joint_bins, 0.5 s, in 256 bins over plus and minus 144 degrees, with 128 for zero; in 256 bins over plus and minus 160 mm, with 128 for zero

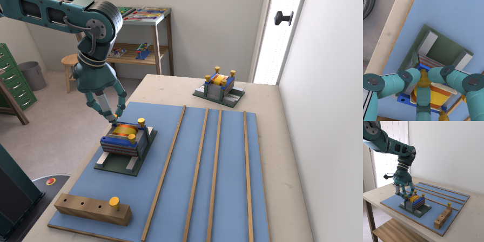R joints -12 43 31 5 -106 10, 532 102 103, 13 0 -99, 99 4 13, 13, tips 0 -13 152, 13 8 151, -13 8 152. Torso joints 837. Base. Camera 839 -286 455, -21 74 -64, 97 25 -3

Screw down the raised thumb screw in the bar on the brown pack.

131 120 144 148 140 181 1 128 126 129 131 130 130 125 130 130 128 128 128 128
